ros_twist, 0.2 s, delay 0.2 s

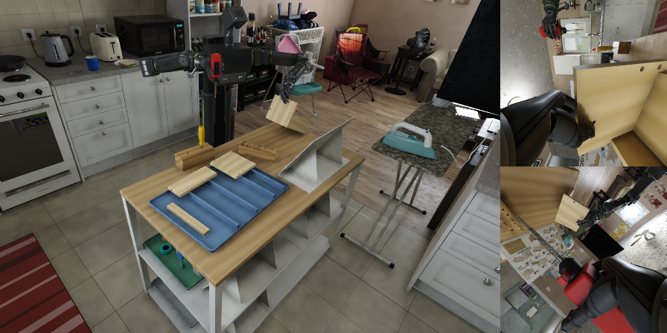R 488 -288 1216, 100 4 -4, -5 99 -10, 32, tips 13 -3 105, 21 44 100, 4 38 100, -12 40 99, -24 48 90. L 553 122 1021, 81 -16 -56, -13 89 -44, 8, tips 14 -29 104, 21 -50 105, 5 -50 104, -9 -36 47, -18 -35 43. Base. Camera 1744 -946 1646, -67 47 -57, 53 84 7

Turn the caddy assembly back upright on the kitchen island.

right_twist: {linear: {x: 0.000, y: 0.000, z: 0.000}, angular: {x: 0.00, y: 0.00, z: 0.00}}
right_gripper: {position: 0.017}
right_thumb: {thumb_x: 0.000, thumb_y: 0.000, thumb_z: 0.000}
right_index: {index_x: 0.000, index_y: 0.000, index_z: 0.000}
right_middle: {middle_x: 0.000, middle_y: 0.000, middle_z: 0.000}
right_ring: {ring_x: 0.000, ring_y: 0.000, ring_z: 0.000}
right_little: {little_x: 0.000, little_y: 0.000, little_z: 0.000}
left_twist: {linear: {x: 0.019, y: -0.101, z: -0.107}, angular: {x: 0.53, y: 0.10, z: -0.02}}
left_gripper: {position: 0.000}
left_thumb: {thumb_x: 0.000, thumb_y: 0.000, thumb_z: 0.000}
left_index: {index_x: 0.000, index_y: 0.000, index_z: 0.000}
left_middle: {middle_x: 0.000, middle_y: 0.000, middle_z: 0.000}
left_ring: {ring_x: 0.000, ring_y: 0.000, ring_z: 0.000}
left_little: {little_x: 0.000, little_y: 0.000, little_z: 0.000}
cmd_vel: {linear: {x: 0.000, y: 0.000}, angular: {z: 0.00}}
